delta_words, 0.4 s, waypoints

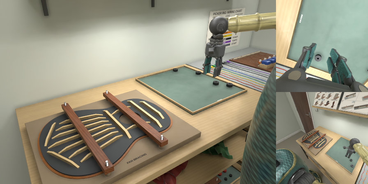R 379 402 1031, -1 100 -1, -64 0 77, 46. Base. Camera 501, -1 45 90, 100 2 0

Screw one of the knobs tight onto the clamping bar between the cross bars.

R right 44 down 26 away 34 tipaway 1 ccw 8 B500500500
